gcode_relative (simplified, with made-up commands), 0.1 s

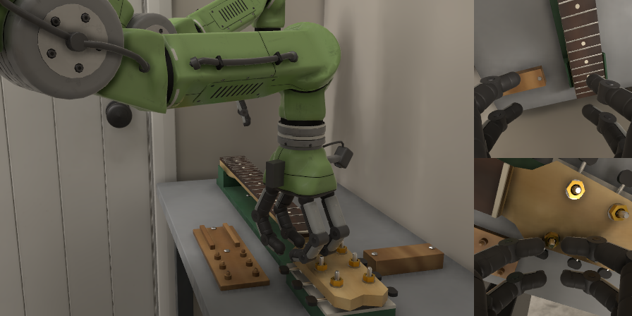R 392 -52 916, -1 0 -100, 43 -90 0, 14, tips 18 -15 131, 18 15 130, -18 15 130, -18 -15 130. L 482 412 1015, 0 0 -100, -97 26 0, 66, tips 19 41 146, 18 -41 146, -18 -41 146, -18 41 146. Base. Camera 159 -706 1222, 22 94 -24, 97 -23 0

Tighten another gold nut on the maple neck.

T1 G91 G1 X0.6 Y0.0 Z-0.8 A0.1 B0.0 C2.1 S14.1
T2 G91 G1 X0.0 Y0.0 Z0.0 A0.0 B0.0 C0.0 S66.5
